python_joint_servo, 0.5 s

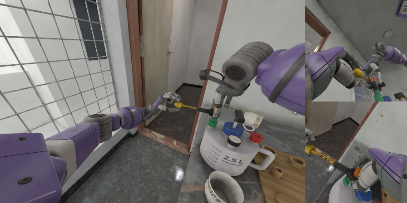R joints 138 7 -88 76 69 -78 62, 618 90 218, -1 0 -100, 99 16 -1, 35, tips 15 22 124, 24 73 125, 6 72 125, -10 40 66. L joints 91 47 -67 50 27 88 77, 594 242 206, 17 -98 6, -14 -8 -99, 28, tips 15 -25 125, 24 -69 126, 6 -67 125, -10 -43 57. Torso joints 289. Base. Head 40 28. Camera 192 58 448, 68 57 -47, 64 -76 0
right.servo_j([2.407, 0.121, -1.536, 1.334, 1.212, -1.368, 1.090])
right.gripper.move(0.035)
right.move_thumb(0.015, 0.022, 0.124)
right.move_index(0.024, 0.073, 0.125)
right.move_middle(0.006, 0.072, 0.125)
right.move_ring(-0.010, 0.040, 0.066)
left.servo_j([1.581, 0.820, -1.176, 0.871, 0.477, 1.545, 1.351])
left.gripper.move(0.028)
left.move_thumb(0.015, -0.025, 0.125)
left.move_index(0.024, -0.069, 0.126)
left.move_middle(0.006, -0.067, 0.125)
left.move_ring(-0.010, -0.043, 0.057)
torso.move(0.289)
base.move(0.000, 0.000, 0.000)
head.move(0.700, 0.488)

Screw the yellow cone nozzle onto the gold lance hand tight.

right.gripper.move(0.036)
right.move_thumb(0.015, 0.021, 0.124)
right.move_index(0.024, 0.072, 0.125)
right.move_ring(-0.010, 0.040, 0.067)
left.servo_j([1.555, 1.223, -1.272, 1.552, 0.684, 0.725, 1.937])
left.gripper.move(0.031)
left.move_thumb(0.016, -0.023, 0.125)
left.move_index(0.024, -0.070, 0.126)
left.move_middle(0.006, -0.069, 0.125)
left.move_ring(-0.010, -0.041, 0.065)
